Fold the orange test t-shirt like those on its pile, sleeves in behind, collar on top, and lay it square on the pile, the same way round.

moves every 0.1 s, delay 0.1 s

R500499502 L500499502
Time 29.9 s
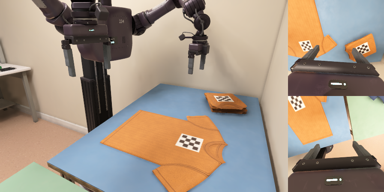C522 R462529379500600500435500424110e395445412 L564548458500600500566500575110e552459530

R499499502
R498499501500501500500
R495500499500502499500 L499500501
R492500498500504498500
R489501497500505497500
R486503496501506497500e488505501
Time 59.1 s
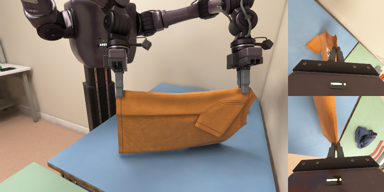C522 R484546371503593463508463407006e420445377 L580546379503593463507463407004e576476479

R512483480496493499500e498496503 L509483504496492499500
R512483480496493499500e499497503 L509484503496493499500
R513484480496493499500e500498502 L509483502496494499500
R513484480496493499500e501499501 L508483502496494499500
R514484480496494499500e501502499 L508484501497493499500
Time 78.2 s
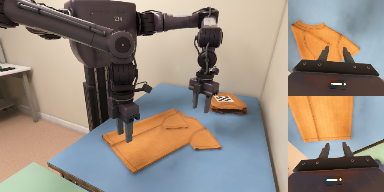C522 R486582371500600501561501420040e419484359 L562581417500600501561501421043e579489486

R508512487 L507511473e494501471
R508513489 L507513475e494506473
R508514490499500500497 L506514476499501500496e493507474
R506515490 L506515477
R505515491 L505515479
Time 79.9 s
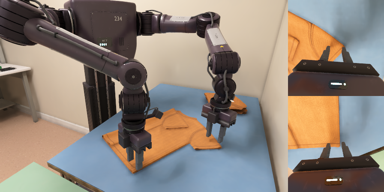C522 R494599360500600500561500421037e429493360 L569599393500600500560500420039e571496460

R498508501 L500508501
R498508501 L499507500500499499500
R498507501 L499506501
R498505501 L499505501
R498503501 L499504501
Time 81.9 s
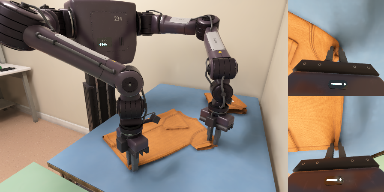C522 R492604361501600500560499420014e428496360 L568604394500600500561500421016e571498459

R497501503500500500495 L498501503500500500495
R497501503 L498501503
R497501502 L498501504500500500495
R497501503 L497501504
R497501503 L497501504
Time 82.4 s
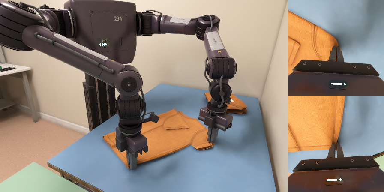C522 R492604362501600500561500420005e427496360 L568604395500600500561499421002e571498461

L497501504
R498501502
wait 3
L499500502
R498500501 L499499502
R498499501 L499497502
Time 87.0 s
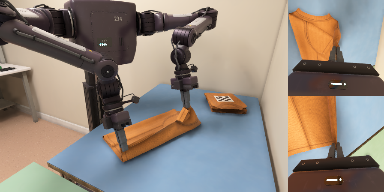C522 R485594371525592469555460427004e412493358 L547579422516597480559474424002e579489490

R496502506494500496500 L487508516496500497500e501504502
R496503505495500497500 L488509515496500497500
R496503504496500497500 L489510514496500497500
R496503504496500497500 L489511514497500497500
R496503504496500497500 L490511513497500497500
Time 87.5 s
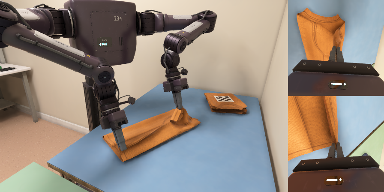C522 R483596373531587460552450431004e413494358 L541584430521594473558466426002e579492493

R497503504497500497500 L491511511497500498500
R497503503498500498500 L492511510498500498500
R497503503498500498500 L493512509498500498500
R498503502498500499500 L493511507
R498502502498500499500 L494510507498500499500
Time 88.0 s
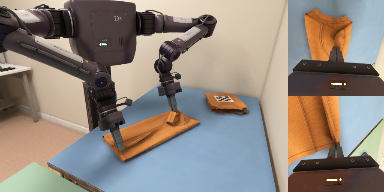C522 R482598375534583456550444434004e413497358 L537591435525592469556460427002e579497493

R498502502 L496509506
R498501502499500499500 L497507505499500499500
R499501501 L497505504
R499501501 L497504502
Re496505500 L498503501e501500498
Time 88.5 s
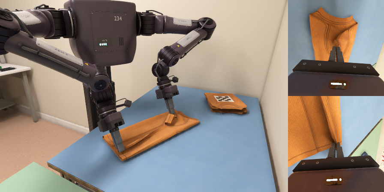C522 R481599375535582454550443435004e413498358 L535595438526591467556458428002e579500494

L498501501499500500500e499498499
hold
hold
hold
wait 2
R498500502
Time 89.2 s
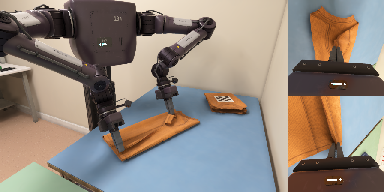C522 R481599375535582455550443435004e412499358 L535596438526591467556458428002e579500494

R497500503 L499499502
R497500503 L499499502501500500500
R497500503500500500512 L498500502502500501514
R498499503 L498499501503500502500
R498498502501500501520 L499498501503500502522
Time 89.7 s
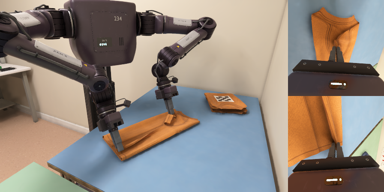C522 R480600377535582455550443435004e412500358 L534596438525592469556460428002e579500493

R498497502503500502500 L498499502503500502500
R498497503504500503500 L497500504504500503500
R496499505504500503500 L495500505504500503500
R495501506505500504500 L494500507505500504500
R494501508506500505500 L493500509506500505500
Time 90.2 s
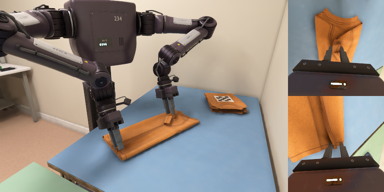C522 R479599378531586460552449431024e411499358 L533596440520595475558468425024e579499492

R493500509507500505500 L492500510507500505500
R492499510508500506500 L491500510507500505500
R492497509509500507500 L492498509507500506500
R494493509510500507500 L493495508507500505500
R494490508510500508506 L494491507506500504506
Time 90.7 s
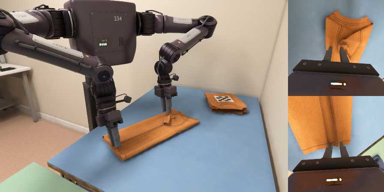C522 R476598383521594474557467425024e411498358 L529595445509599488561485422024e579498492

R494484508511500508500 L495486505505500504500
R494479508511500508510 L497482500505500504510
R493477508510500508500 L498480496505500504500
R493478508509500507512 L499480492504500503500
R494481507508500506500e502486501 L500483490503500502500
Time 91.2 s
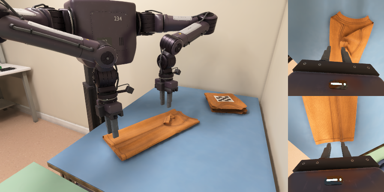C522 R472588387506600493561491421036e410492358 L528587445502600497561497421034e579494491

R495486506506500505500e504485501 L499487490502500501500
R497492503e503492501 L499493494
Re501497500 L499498498e499496496
L499499500500500500500
hold
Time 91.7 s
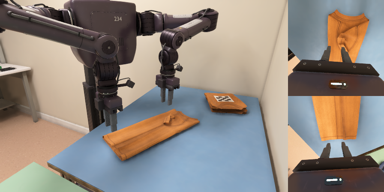C522 R471584389500600500561499421036e410487358 L528582441501600500561500421034e579490487

L499500501
hold
R500500501 L500500501
L500500501
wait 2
R499500501501501500500 L500500499500502500500
R499500501501503500500 L501500498500505500500
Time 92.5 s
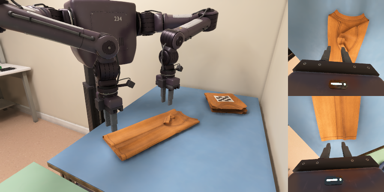C522 R471584389500600500561499421036e410487358 L528582441500600500561500421034e579490488

R498501502500505500500 L503500496500510500500
R498501503500508500500 L505500495500514500497
R497502504501510500500 L506500493500517500500
R496502504502513500500 L507500492500518500500
R496503505502515500500 L506501493500518500500
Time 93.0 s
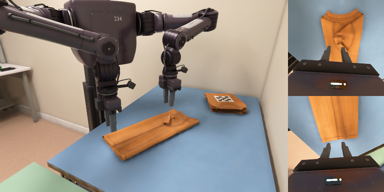C522 R471584390500600501551501414036e410488358 L530583439500600500543500410034e579490487

R496503505501516500500 L506501493500518500500
R495503506501517500500 L506502494500517500500
R495504506502518500503 L506502494499516500500e499497497
R496504506502518500500 L505503494500515500500
R496503506502517500500 L505503493500515500500
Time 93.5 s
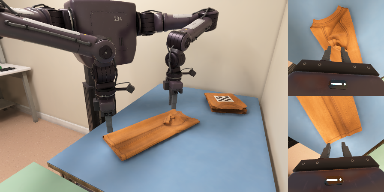C522 R469587392501600504522504402036e407492358 L534584435500600500511500401031e579489487

R496503505502517499500 L504504495500514500497
R496503505502518499504 L503504495499513500500
R495504506502518499500e493503501 L503504496499513500500
R496504506501517499500 L503504496500512500497
R497503506501517499500 L502505496500511500500
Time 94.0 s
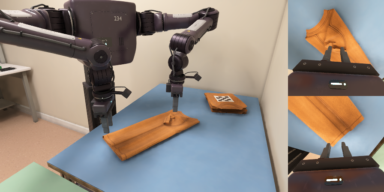C522 R467589395504600507488508401036e403494358 L537586431500600500485500401028e579490485

R496503506502517499500 L502507496500511500500
R496503505501517499500 L502510496500511500500
R496503505501517499500 L501512496500510500500
R497503505501516498500 L501514497499509499500
R497503505501514498500 L500516499499507499500
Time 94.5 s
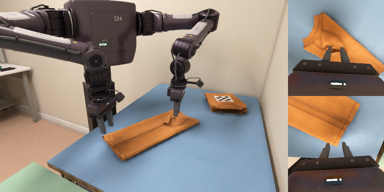C522 R465591398508599507457510410040e399498359 L538591429499600501465500407028e578491482

R497502503501511499500 L497515501500504500500e499505491
R498501502501508500500 L495512503500502500500e499504493
R499501502500506500500 L496509503500501500500e499503495
R499501502 L496505503
R499500502500501499500 L495502503
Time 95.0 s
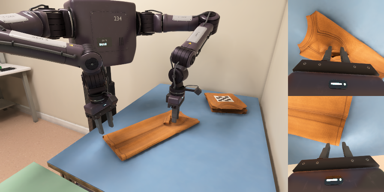C522 R464592399511599507440512421040e397500359 L537599429500600500457500410028e578494479

L492500506
R499499501500500500500 L488499509
L484499511500500500497
L483500511
L482500511
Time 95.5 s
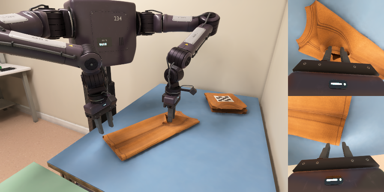C522 R464592399511599507439512421040e396500359 L532600432500600500457500410028e578495478

L482499512
L481498512
L482498511
L484497510500500500503
L487493506500501500500
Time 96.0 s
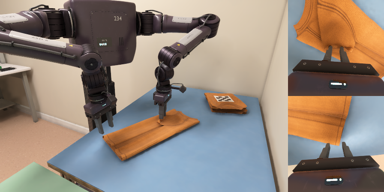C522 R464592399511599507439512421040e396500359 L522599438500600500457500410025e577497475

L489489501500502500506
L491485496500503500500
L493484494500503500500e498489489
L494485492500503500500
L495487491500503500504
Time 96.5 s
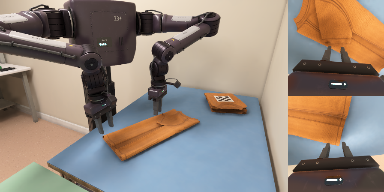C522 R464592399511599507439512421040e396500359 L517593438500600500454500411031e576494470

L495489490500502500500
L496490490500502500500
L497492492
L499495493500501500500
L499497495
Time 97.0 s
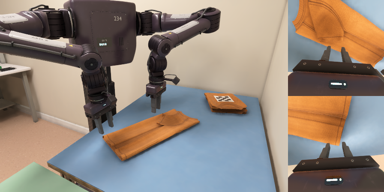C522 R464592399511599507439512421040e396500359 L515587433500600500450500413035e574491466

L499498497
hold
L500499500
hold
hold
L499500498500501500500
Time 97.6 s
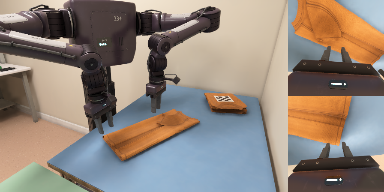C522 R464592399511599507439512421040e396500359 L515587431500600500450500414035e573490465

L497500494500502500503
L495499488500502501500
R500501500 L493499482501503501504
R500502501 L490499475501504501500
L488499471501504501500e485497475
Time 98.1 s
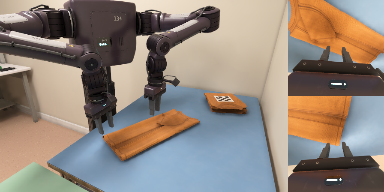C522 R464592399511599507439512421040e396500359 L512587424499600501446501416039e571490460

R500501501 L487500470502504500500e481494471
R500501501 L486499470502504500503e480496472
R500501501 L485499470501503500500e478491473
R500502502 L485499471501502500500e476490474
L485499472502502500500e475495475
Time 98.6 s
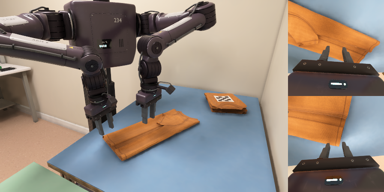C522 R464593399511599507439512421040e396501359 L505587407499600505440503420042e561488445

R500501501 L485500472
R501502501 L484501472501501499500
L483502473
R500501501 L482505474501500499500
R500502501 L482508476502500499500
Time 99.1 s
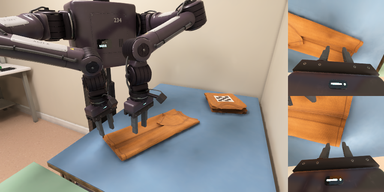C522 R465594399511599507439513421040e397502359 L496587391500600508439506421042e547487432

L482510478501500498500
R501501502499500500500 L482510480501500498500
R501501502 L484510484
R501501502 L487509487500500499500
R501501502 L489507490501500499500
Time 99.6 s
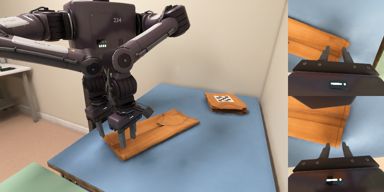C522 R465596399512599506439512421040e398502359 L487593379503599511439511421042e529492423

L491505493
R500500501 L494504496
L497502498
hold
hold
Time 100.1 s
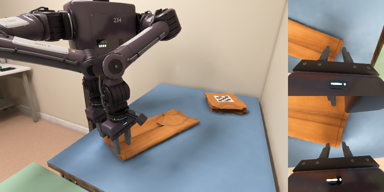C522 R465596399512599506439512421040e398503359 L483596375503599512439512422042e521495421

hold
hold
hold
R501499502 L501498502
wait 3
R500503501 L500503501
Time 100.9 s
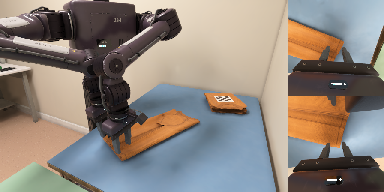C522 R465596400512599506439512421040e398503359 L483595375503599512439512422042e521495421

R500507501 L500507501
R501509501 L500510501
R502510501 L501511501
R501510501 L501511501
R501509501 L500509502501500500500
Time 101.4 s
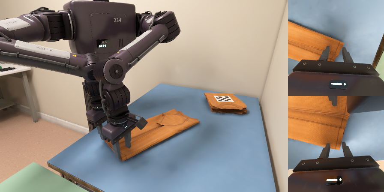C522 R465600399512599506439512421040e399505359 L483600375503599512439512421042e520498421

R501507501 L500507502
R501505501 L500506502
R500503501 L501504501
R500503501 L501503501
hold
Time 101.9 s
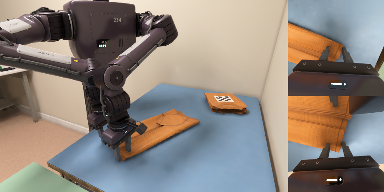C522 R466603399512599506439512421040e399507359 L483603375503599513439512422042e518500420

R500503501501500500497 L501502502500499500495
hold
L501502501500500500494
hold
hold
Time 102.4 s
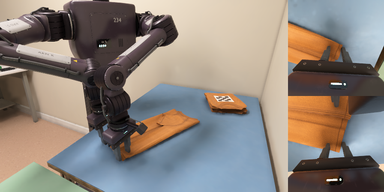C522 R466603399512599506440512421040e399507359 L483603375503599513440512421036e519501420

hold
R501503501501500500495 L501502502501500499497
L502502502
R501502502501500500496 L502501503501500500496
R502502503 L503501504
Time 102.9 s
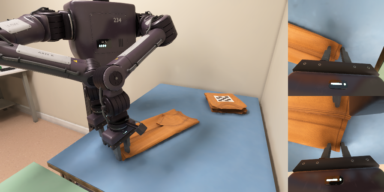C522 R466603399512599506440512421032e399507359 L483603375504599513439513421033e518501420

R502502504501500500496 L503501504501500499496
R502502504 L503501504
R501502504501500499495 L502501504501500499495
R501502504502500499500 L503501504
R501501504502500499496 L502500504501500499496
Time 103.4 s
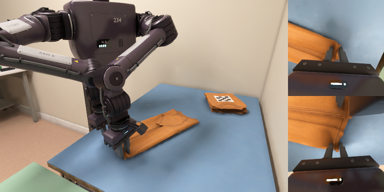C522 R467603400513599507440513421020e399507359 L484604376505599514439514422020e518501420

R502501504502500499500 L502500504502500499500
R502501504502500499495 L502500504502499499495
L502500504
R501501504502500499495 L502500503501500499495
R501501505 L503500504
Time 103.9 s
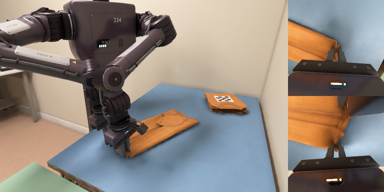C522 R467603401515598510440517422013e398508360 L484603377506598517440517422013e517501420

R501501505 L502500504501500499500
R501501504501500500500 L502500503501500499500
Le498509500
hold
R500501503501500500500 L502500503501500500500
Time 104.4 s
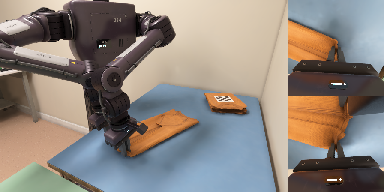C522 R468603402516598512440519422008e397508360 L485603378508598519440519422009e516502420

R501501503502500499500 L502500504501500499500e496506499
R501501503
hold
hold
hold
hold
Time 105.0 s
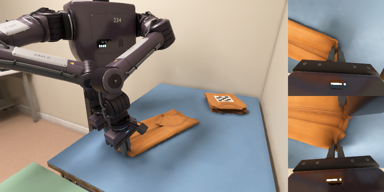C522 R468603402517598513440521423007e396508360 L485603378509598520440521423008e516504420

R500499502 L500499502
R500497502499499501500 L500497502
R500494501 L500493501499499501500
R499490500498499501500e504492498 L500489500498499502500e506490500
R498486500497499502500 L499485500497499502500e508484500
R498483500497499502500 L498483501497498502500
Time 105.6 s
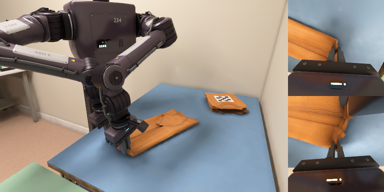C522 R468601402516598512441519422007e397506360 L485601378507598519441519422008e518501420

R498481500497498502500 L497480500497498502500
R497480500497498503500 L498479499497498502500e509483501
R497479499497498503500 L497479499497498503500e509479502
R497478499497497503500 L497479500497497503500
R497479499497497502500 L496478499497497502500
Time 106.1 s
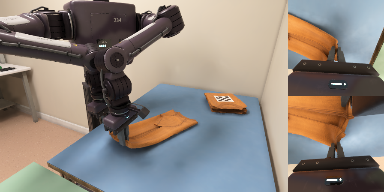C522 R466590401511599507443512419007e400500359 L484590377503599513443512419008e524492422

R497479499496497502500 L497479499497497502500e505486503
R496479498496496503500e506479500 L496479498496497502500e506482504
R495479498497496503500e506472501 L496479498496496502500e505484504
R496479498497496502500e502470502 L496478498497496502500
R496479498497496502500e501471503 L496478498498496502500
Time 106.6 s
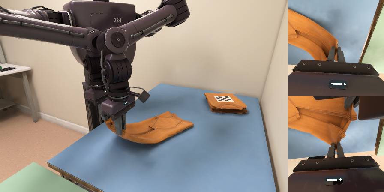C522 R464579400507600501448504415007e403489358 L482579376498600506448504415008e528483424

R497479499498496502500e502472505 L497479499498496502500
R498478500498497501500e498473506 L497479500498496501500e501486503
R499478500499497500500e494480506 L499479500499497500500e497482504
R499479501500497500500e492485505 L499478500500497500500e496484504
R499479501500497500500e492483506 L499478501500497500500e497487504
